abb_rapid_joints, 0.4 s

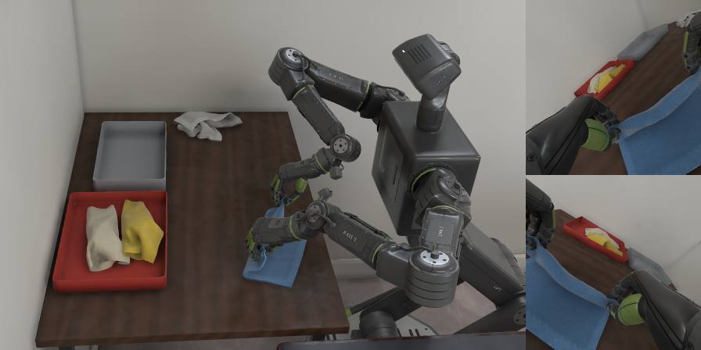R joints 111 12 -105 137 -122 100 -42, 362 -18 879, 23 6 -97, 96 -21 21, 0, tips 15 44 122, 20 59 126, 3 56 125, -13 52 122, -28 53 109. L joints 113 68 -116 132 59 -42 57, 437 169 878, 13 -18 -97, -89 41 -20, 0, tips 16 -42 123, 21 -59 126, 4 -56 124, -12 -52 122, -27 -54 109. Torso joints 286. Base. Camera 633 1393 1935, -12 -82 -56, -99 11 6
T_ROB_R: MoveAbsJ [110.9,12.5,-105.2,136.9,-121.5,100.3,-41.9], vmax, fine, tool0;
T_ROB_R: g_MoveTo 0.0;
T_ROB_R: Set_thumb [15.0,44.5,122.0];
T_ROB_R: Set_index [19.7,59.1,125.9];
T_ROB_R: Set_middle [3.3,56.4,124.8];
T_ROB_R: Set_ring [-12.8,51.5,122.1];
T_ROB_R: Set_little [-27.5,53.5,109.1];
T_ROB_L: MoveAbsJ [113.4,67.6,-116.1,131.8,58.9,-42.1,56.8], vmax, fine, tool0;
T_ROB_L: g_MoveTo 0.2;
T_ROB_L: Set_thumb [16.2,-42.2,122.5];
T_ROB_L: Set_index [21.1,-58.7,125.8];
T_ROB_L: Set_middle [3.6,-56.1,124.4];
T_ROB_L: Set_ring [-12.4,-52.0,121.7];
T_ROB_L: Set_little [-27.4,-53.9,108.9];
Set_torso [286.5];
Set_base [0.0,0.0,0.0];

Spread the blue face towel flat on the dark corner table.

T_ROB_R: MoveAbsJ [108.9,3.6,-110.3,138.9,-124.3,104.9,-30.6], vmax, fine, tool0;
T_ROB_R: Set_thumb [19.5,71.4,107.5];
T_ROB_R: Set_index [19.6,38.6,117.5];
T_ROB_R: Set_middle [4.3,46.9,120.7];
T_ROB_R: Set_ring [-12.8,51.0,122.0];
T_ROB_R: Set_little [-27.5,53.0,109.1];
T_ROB_L: MoveAbsJ [107.1,73.5,-117.1,137.5,45.0,-40.0,62.3], vmax, fine, tool0;
T_ROB_L: g_MoveTo 0.0;
T_ROB_L: Set_thumb [17.2,-53.0,118.3];
T_ROB_L: Set_index [20.2,-48.5,122.3];
T_ROB_L: Set_middle [4.0,-53.6,123.2];
T_ROB_L: Set_ring [-12.4,-51.9,121.7];
T_ROB_L: Set_little [-27.2,-54.3,108.9];
Set_torso [285.4];
Set_base [-0.1,0.0,0.0];
